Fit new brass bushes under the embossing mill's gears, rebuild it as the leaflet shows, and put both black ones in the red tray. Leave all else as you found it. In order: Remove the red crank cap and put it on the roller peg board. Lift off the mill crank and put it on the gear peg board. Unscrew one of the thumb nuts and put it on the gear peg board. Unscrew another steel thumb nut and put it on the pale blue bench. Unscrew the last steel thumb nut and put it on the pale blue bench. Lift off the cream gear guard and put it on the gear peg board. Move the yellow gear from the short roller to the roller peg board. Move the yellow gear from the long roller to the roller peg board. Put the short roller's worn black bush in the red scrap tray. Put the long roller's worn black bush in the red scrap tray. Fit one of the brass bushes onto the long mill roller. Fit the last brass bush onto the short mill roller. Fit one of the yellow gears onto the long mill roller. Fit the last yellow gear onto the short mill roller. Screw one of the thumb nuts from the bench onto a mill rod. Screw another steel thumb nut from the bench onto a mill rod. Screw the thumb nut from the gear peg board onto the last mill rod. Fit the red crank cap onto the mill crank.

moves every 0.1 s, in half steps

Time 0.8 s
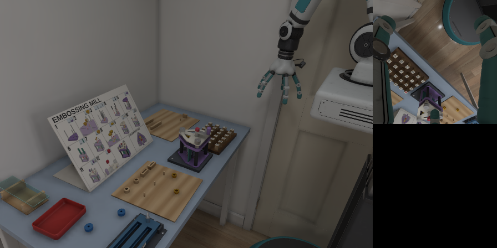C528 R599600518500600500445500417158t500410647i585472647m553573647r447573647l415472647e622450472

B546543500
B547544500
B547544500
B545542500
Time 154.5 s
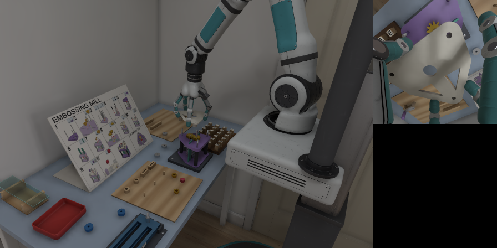C528 R509624509500600500412500547101t500439646i590471645m534546647r466546647l403469641e557487460

R467504617l505502503
R469514615l502501501
R468520613502500501500
R469528609l501500500
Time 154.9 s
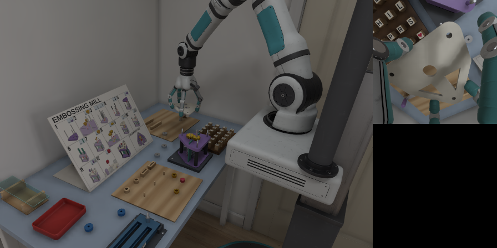C528 R502626532500600499412501547101t500439646i590471645m534546647r466546647l407470644e549496476

R472538602
R476550593
R479558581l503501501
R482568566
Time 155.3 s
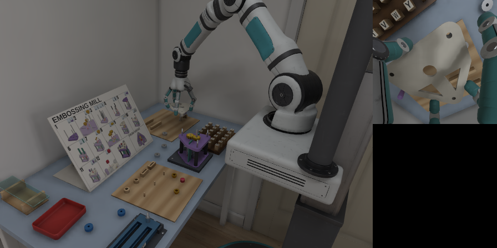C528 R496636553500600499412501547101t500439646i590471645m534546647r466546647l408470644e542511491

R484578553
R489586538
R492592525
R495582514
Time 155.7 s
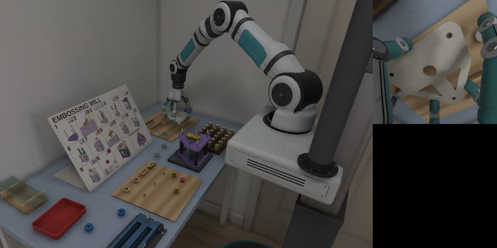C528 R493654565500600499412501547101t500439647i590471645m534546647r466546646l411471645e537528501

R499564504
R502542500
R501522498t500513499r509491499
R500510498t500506500m496496500r504496500
